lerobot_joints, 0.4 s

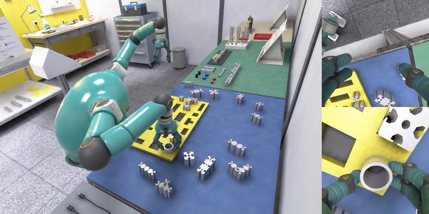R joints 138 119 -89 137 -71 92 -127, 352 -350 45, 0 0 -100, 99 -12 0, 34, tips 0 -26 145, 12 26 146, -12 25 146. L joints 156 93 -83 110 -57 111 88, 422 286 210, -1 0 -100, 84 54 -1, 67, tips 0 43 145, 12 -41 147, -12 -41 147. Torso joints 257. Base. Camera 317 -961 655, 3 84 -55, 99 -11 -11
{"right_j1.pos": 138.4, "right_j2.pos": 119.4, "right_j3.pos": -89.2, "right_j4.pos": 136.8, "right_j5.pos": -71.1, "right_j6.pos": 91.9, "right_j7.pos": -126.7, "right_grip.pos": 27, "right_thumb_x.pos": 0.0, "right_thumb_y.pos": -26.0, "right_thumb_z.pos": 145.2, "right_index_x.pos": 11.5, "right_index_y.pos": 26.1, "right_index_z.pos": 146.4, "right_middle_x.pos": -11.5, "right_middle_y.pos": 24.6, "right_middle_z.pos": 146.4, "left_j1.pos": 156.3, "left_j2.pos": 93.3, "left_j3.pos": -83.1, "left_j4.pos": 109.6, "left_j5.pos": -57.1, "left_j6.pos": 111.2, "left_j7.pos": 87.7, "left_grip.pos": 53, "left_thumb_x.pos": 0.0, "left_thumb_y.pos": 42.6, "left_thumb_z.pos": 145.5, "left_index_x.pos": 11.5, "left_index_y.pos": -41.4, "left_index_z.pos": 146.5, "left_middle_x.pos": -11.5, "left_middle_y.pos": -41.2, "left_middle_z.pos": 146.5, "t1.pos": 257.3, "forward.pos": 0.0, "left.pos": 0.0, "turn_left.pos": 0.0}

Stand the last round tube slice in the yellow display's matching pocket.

{"right_j1.pos": 138.4, "right_j2.pos": 119.4, "right_j3.pos": -89.0, "right_j4.pos": 136.9, "right_j5.pos": -71.0, "right_j6.pos": 92.0, "right_j7.pos": -126.6, "right_grip.pos": 29, "right_thumb_x.pos": 0.0, "right_thumb_y.pos": -27.8, "right_thumb_z.pos": 145.3, "right_index_x.pos": 11.5, "right_index_y.pos": 27.7, "right_index_z.pos": 146.4, "right_middle_x.pos": -11.5, "right_middle_y.pos": 26.2, "right_middle_z.pos": 146.3, "left_j1.pos": 156.3, "left_j2.pos": 93.3, "left_j3.pos": -83.1, "left_j4.pos": 109.6, "left_j5.pos": -57.1, "left_j6.pos": 111.2, "left_j7.pos": 87.7, "left_grip.pos": 53, "left_thumb_x.pos": 0.0, "left_thumb_y.pos": 43.3, "left_thumb_z.pos": 145.4, "left_index_x.pos": 11.5, "left_index_y.pos": -41.7, "left_index_z.pos": 146.5, "left_middle_x.pos": -11.5, "left_middle_y.pos": -41.8, "left_middle_z.pos": 146.5, "t1.pos": 257.3, "forward.pos": 0.1, "left.pos": 0.2, "turn_left.pos": 0.0}
